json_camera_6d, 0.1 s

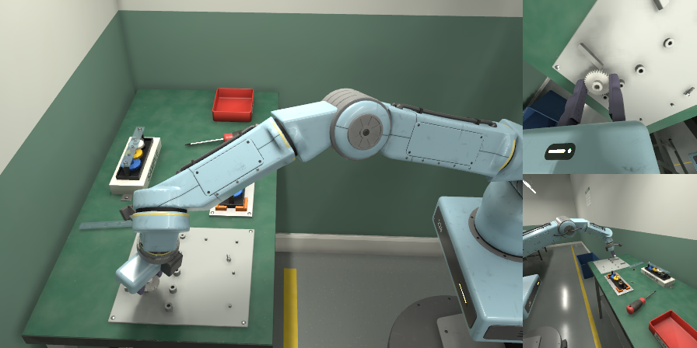R -194 182 859, -22 64 73, 56 -53 63, 33. Base. Camera 741, 0 -76 -65
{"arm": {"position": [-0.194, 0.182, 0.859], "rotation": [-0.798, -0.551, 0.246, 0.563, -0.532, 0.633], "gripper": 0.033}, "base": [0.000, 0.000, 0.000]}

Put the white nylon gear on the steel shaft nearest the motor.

{"arm": {"position": [-0.177, 0.148, 0.878], "rotation": [-0.728, -0.609, 0.315, 0.656, -0.485, 0.578], "gripper": 0.000}, "base": [0.000, 0.000, 0.000]}
